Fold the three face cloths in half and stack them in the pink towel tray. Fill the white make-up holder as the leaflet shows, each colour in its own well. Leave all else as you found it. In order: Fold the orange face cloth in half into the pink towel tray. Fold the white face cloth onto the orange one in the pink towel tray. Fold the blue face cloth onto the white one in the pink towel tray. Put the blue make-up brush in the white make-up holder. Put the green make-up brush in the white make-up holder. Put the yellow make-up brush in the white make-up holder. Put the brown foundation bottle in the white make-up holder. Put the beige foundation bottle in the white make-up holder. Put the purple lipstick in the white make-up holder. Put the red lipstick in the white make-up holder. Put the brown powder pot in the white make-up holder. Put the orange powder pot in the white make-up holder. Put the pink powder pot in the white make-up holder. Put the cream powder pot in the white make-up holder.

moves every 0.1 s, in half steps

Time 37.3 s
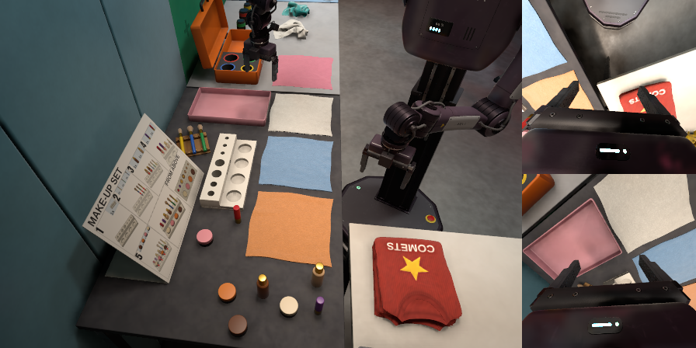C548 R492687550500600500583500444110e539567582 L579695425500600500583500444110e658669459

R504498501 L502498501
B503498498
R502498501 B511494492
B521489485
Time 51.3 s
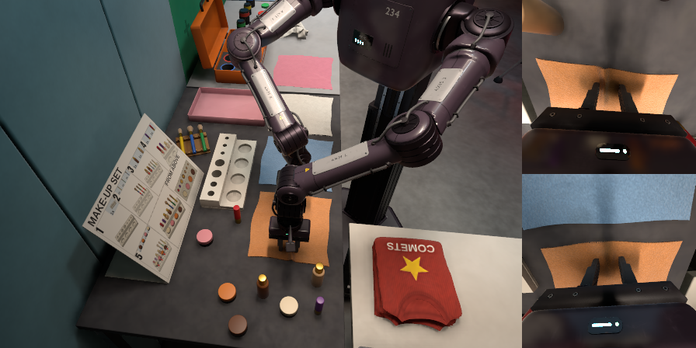C548 R517735435500600500599500487035e483625487 L510735391500600499401500514035e571622388

hold
R501500503500500500494 L504502501500500500495
hold
R499500502500500500495 L504500501500500500494
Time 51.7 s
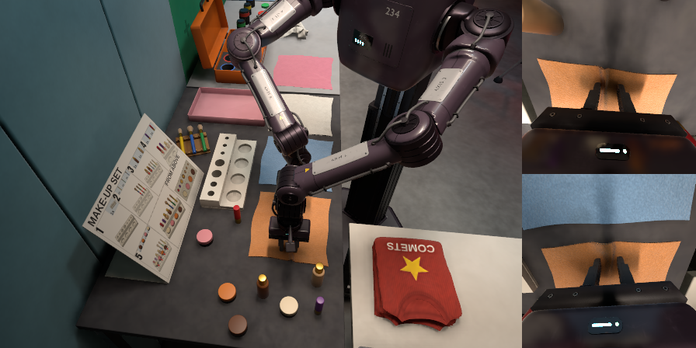C548 R517735435500600500599500487029e483625487 L510735391500600499401500514030e571622388

hold
L502502501
R502500501500500500495 L502502501500500500495
hold
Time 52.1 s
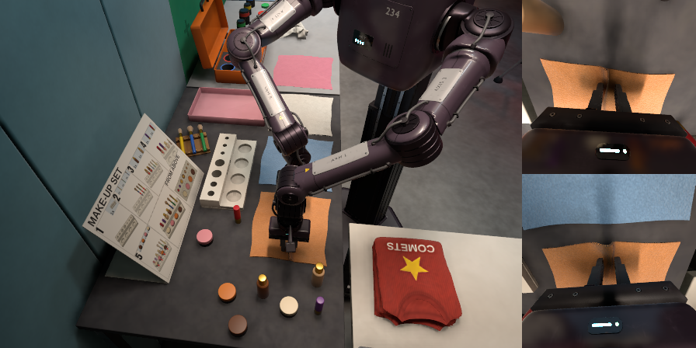C548 R517735435500600500599500487020e483625487 L510735391500600500401500514020e571622388

hold
R502500501500500500495 L502500501500500500494
hold
hold
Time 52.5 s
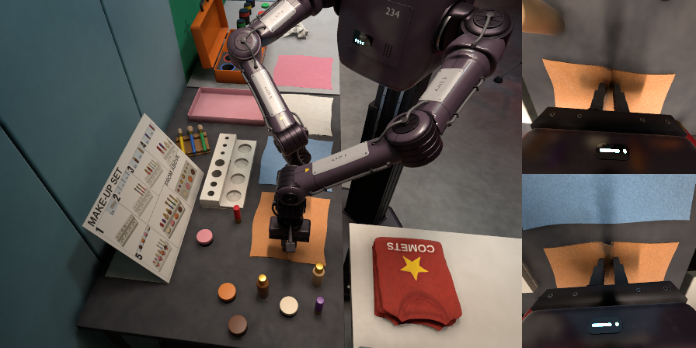C548 R517735435500600500599500487015e483625487 L510735391500600500401500514015e571622388

R501500503500500500495 L501502503500500500495
hold
hold
hold
R499500502500500500497 L499502502499500502496
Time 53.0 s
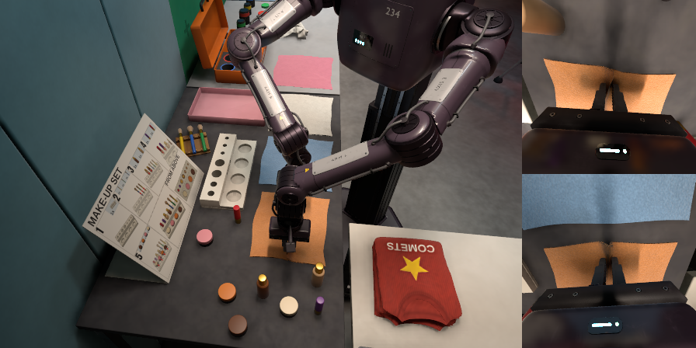C548 R517735435500600500599500487010e483625487 L510735391500600500401500514011e571622388

hold
hold
hold
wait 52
R501498503 L499498502
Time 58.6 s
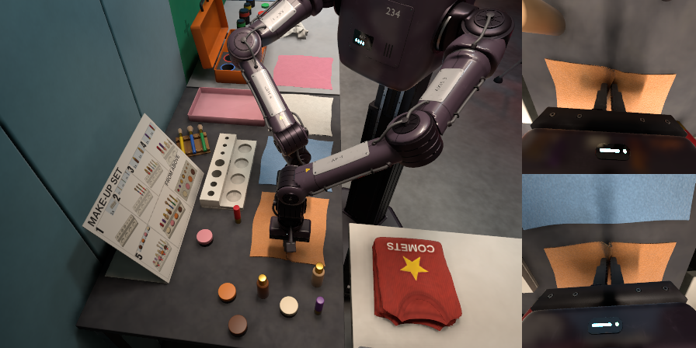C548 R517735435500600500599500487006e483625487 L511735391500600499401500514007e571622388

R501494503 L499494502
R499486502 L499488502
R502478501 L499478502
R504470501 L499470502
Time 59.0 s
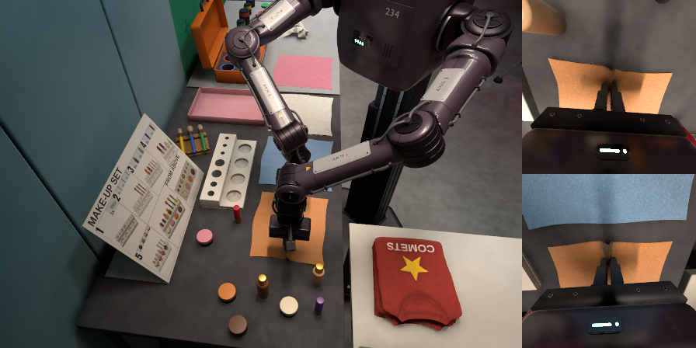C548 R517732435500600500599500487005e482623488 L510732391500600500401500514006e572620387

R502464501 L503464503
R502460501 L504458501e499474491
R501456503 L502454501
R501454503 L502454501
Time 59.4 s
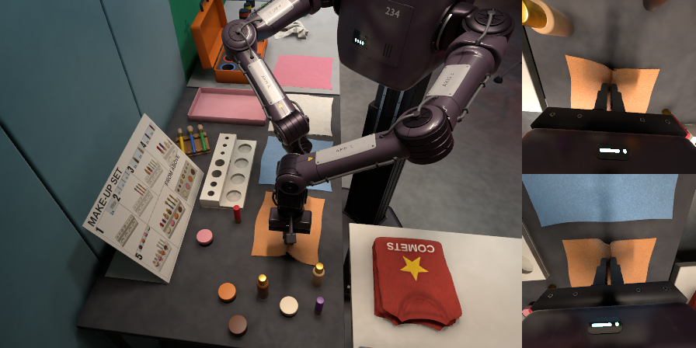C548 R517723435500600500599500487005e480619489 L510723391499600499401500514006e573614384

R501454503 L501454503
R502454501e492472499 L501454503
R502454501 L502454501
R501454503 L504452501
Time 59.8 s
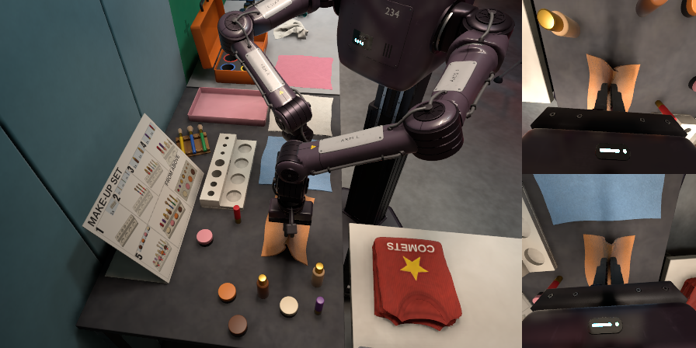C548 R517713435500600500599500487005e478613489 L510713391499600499401500514006e575609381

R501454503 L501452503
R501454503 L501454503
R502454501e494462498 L501454503
R502454501e499452491 L503454503501498498500
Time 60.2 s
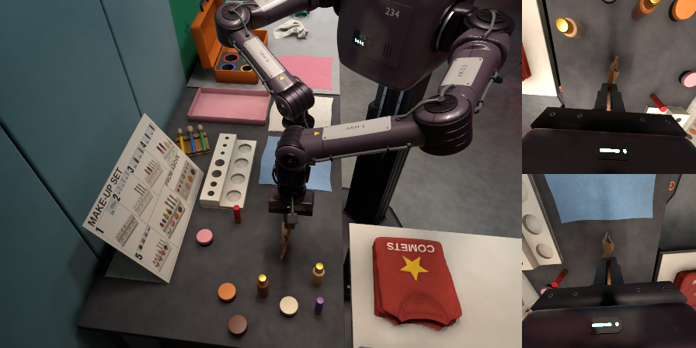C548 R517703435500600500599500487005e476607490 L510703392499600499401500514006e577604379

R502452501e500456494 L502452501
R501454503e499460497 L502454501e497464501
R501456503e499454497 L503456503e497462501
R501458503e500460500 L501458503e501470498
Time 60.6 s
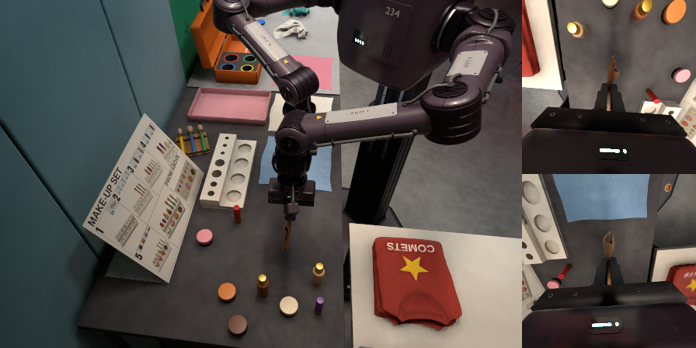C548 R517693435500600500599500487005e476597490 L510693392500600500401500513006e578596379

R502462501e503462499 L502460501e499468502
R501470503e503466499 L501470503e499470504
R501476503e503472499 L501476503e495476507
R501484503 L501484503
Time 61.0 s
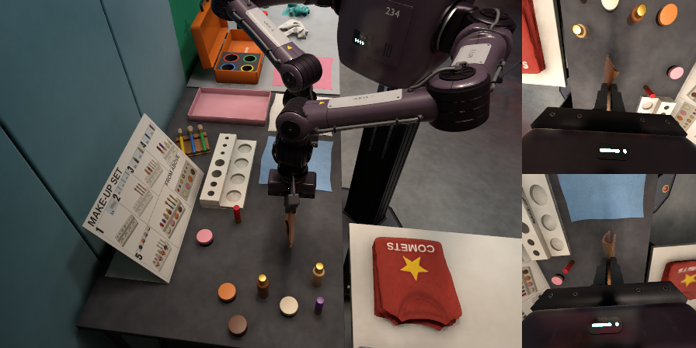C548 R517686435500600500599500487005e476589490 L510686392500600500401500513006e578590379

R501490503 L501490503
L502494501
R502498501
hold
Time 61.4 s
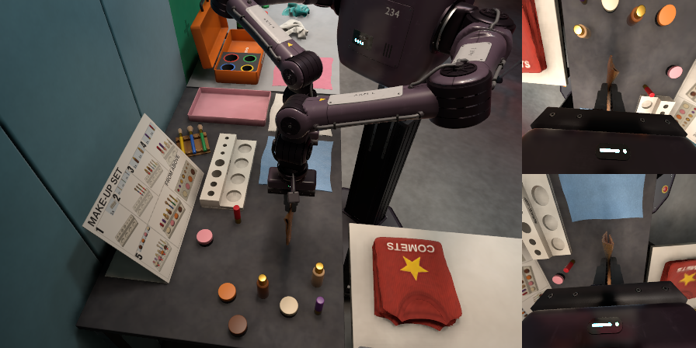C548 R517685435500600500599500487005e477588490 L510685392500600500401500513006e578589379

hold
hold
hold
hold
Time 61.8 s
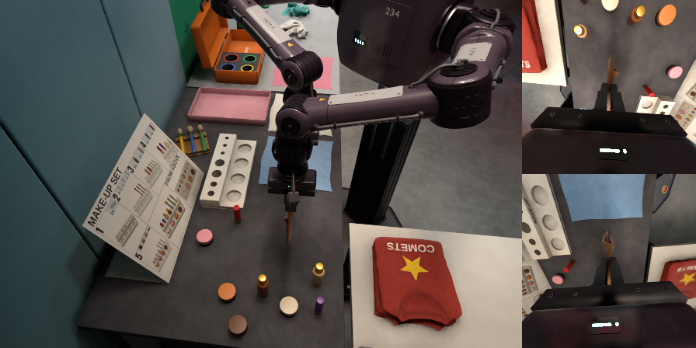C548 R517685435500600500599500487005e477588490 L510685392500600500401500513006e578589379

hold
hold
hold
hold
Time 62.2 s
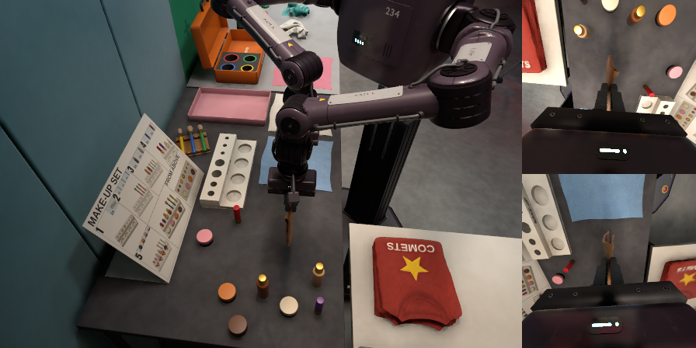C548 R517685435500600500599500487005e477588490 L510685392500600500401500513006e578589379

hold
hold
hold
hold
